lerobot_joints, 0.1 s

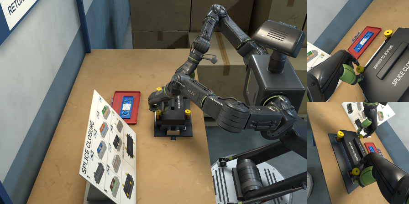R joints 129 46 -111 127 91 -54 44, 395 -86 93, 0 -2 -100, 77 63 -1, 17, tips 15 24 124, 15 70 126, 7 43 72, -10 40 65, -21 39 59. L joints 123 34 -114 102 88 -55 51, 525 85 93, 0 0 -100, -93 35 0, 17, tips 15 -25 124, 15 -70 126, 6 -43 73, -10 -41 65, -21 -39 59. Torso joints 242. Base. Camera 491 1135 996, 4 -78 -63, -100 -3 -2
{"right_j1.pos": 129.4, "right_j2.pos": 46.2, "right_j3.pos": -111.0, "right_j4.pos": 126.9, "right_j5.pos": 91.4, "right_j6.pos": -53.6, "right_j7.pos": 44.2, "right_grip.pos": 18, "right_thumb_x.pos": 15.1, "right_thumb_y.pos": 24.5, "right_thumb_z.pos": 124.4, "right_index_x.pos": 15.1, "right_index_y.pos": 69.7, "right_index_z.pos": 125.6, "right_middle_x.pos": 6.6, "right_middle_y.pos": 42.9, "right_middle_z.pos": 72.0, "right_ring_x.pos": -10.1, "right_ring_y.pos": 40.4, "right_ring_z.pos": 64.6, "right_little_x.pos": -21.2, "right_little_y.pos": 38.9, "right_little_z.pos": 59.0, "left_j1.pos": 123.2, "left_j2.pos": 33.9, "left_j3.pos": -113.6, "left_j4.pos": 102.2, "left_j5.pos": 87.7, "left_j6.pos": -54.6, "left_j7.pos": 50.9, "left_grip.pos": 18, "left_thumb_x.pos": 15.3, "left_thumb_y.pos": -24.7, "left_thumb_z.pos": 124.0, "left_index_x.pos": 15.3, "left_index_y.pos": -69.7, "left_index_z.pos": 125.8, "left_middle_x.pos": 6.1, "left_middle_y.pos": -43.4, "left_middle_z.pos": 73.3, "left_ring_x.pos": -10.2, "left_ring_y.pos": -40.9, "left_ring_z.pos": 64.9, "left_little_x.pos": -21.2, "left_little_y.pos": -39.0, "left_little_z.pos": 59.0, "t1.pos": 242.4, "forward.pos": 0.0, "left.pos": 0.0, "turn_left.pos": 0.0}

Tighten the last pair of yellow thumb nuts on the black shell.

{"right_j1.pos": 120.0, "right_j2.pos": 49.9, "right_j3.pos": -103.0, "right_j4.pos": 121.2, "right_j5.pos": 104.7, "right_j6.pos": -53.0, "right_j7.pos": 11.5, "right_grip.pos": 17, "right_thumb_x.pos": 15.2, "right_thumb_y.pos": 24.9, "right_thumb_z.pos": 125.0, "right_index_x.pos": 15.1, "right_index_y.pos": 69.4, "right_index_z.pos": 125.6, "right_middle_x.pos": 6.6, "right_middle_y.pos": 42.9, "right_middle_z.pos": 72.9, "right_ring_x.pos": -10.1, "right_ring_y.pos": 40.4, "right_ring_z.pos": 65.3, "right_little_x.pos": -20.9, "right_little_y.pos": 38.9, "right_little_z.pos": 59.2, "left_j1.pos": 127.0, "left_j2.pos": 27.4, "left_j3.pos": -117.3, "left_j4.pos": 102.5, "left_j5.pos": 83.5, "left_j6.pos": -63.1, "left_j7.pos": 76.5, "left_grip.pos": 17, "left_thumb_x.pos": 15.4, "left_thumb_y.pos": -24.5, "left_thumb_z.pos": 124.1, "left_index_x.pos": 14.5, "left_index_y.pos": -68.7, "left_index_z.pos": 125.6, "left_middle_x.pos": 6.1, "left_middle_y.pos": -43.3, "left_middle_z.pos": 74.6, "left_ring_x.pos": -10.2, "left_ring_y.pos": -40.4, "left_ring_z.pos": 65.7, "left_little_x.pos": -20.7, "left_little_y.pos": -38.6, "left_little_z.pos": 59.5, "t1.pos": 241.6, "forward.pos": 0.0, "left.pos": 0.0, "turn_left.pos": 0.0}
